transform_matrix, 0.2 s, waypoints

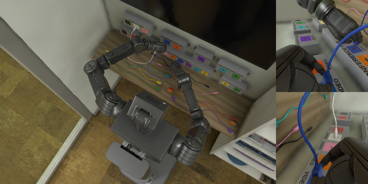R 578 102 996, 74 1 -67, -1 100 0, 8, tips 13 24 104, 13 53 106, 6 38 53, -8 36 47, -18 35 43. L 579 210 1143, 75 -2 -66, 2 100 0, 7, tips 13 -25 105, 14 -52 105, 5 -38 53, -9 -36 47, -18 -35 43. Base. Camera -108 -159 2504, 25 24 -94, 54 -84 -7
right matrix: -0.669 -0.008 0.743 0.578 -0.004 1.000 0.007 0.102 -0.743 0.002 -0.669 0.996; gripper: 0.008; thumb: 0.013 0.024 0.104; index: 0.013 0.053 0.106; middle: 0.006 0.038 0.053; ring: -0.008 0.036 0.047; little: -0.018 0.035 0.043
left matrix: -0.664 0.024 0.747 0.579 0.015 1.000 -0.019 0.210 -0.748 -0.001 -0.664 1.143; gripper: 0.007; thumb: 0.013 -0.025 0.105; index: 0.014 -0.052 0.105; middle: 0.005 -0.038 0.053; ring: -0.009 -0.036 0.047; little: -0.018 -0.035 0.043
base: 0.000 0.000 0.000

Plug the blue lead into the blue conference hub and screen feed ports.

right matrix: -0.669 -0.007 0.743 0.578 -0.004 1.000 0.007 0.101 -0.743 0.002 -0.669 0.996; gripper: 0.000; thumb: 0.014 0.035 0.101; index: 0.014 0.043 0.103; ring: -0.008 0.035 0.047; little: -0.018 0.036 0.043
left matrix: -0.663 0.025 0.748 0.578 0.016 1.000 -0.019 0.210 -0.749 0.000 -0.663 1.143; gripper: 0.000; thumb: 0.015 -0.048 0.096; index: 0.017 -0.032 0.096; middle: 0.005 -0.037 0.054; ring: -0.009 -0.035 0.047
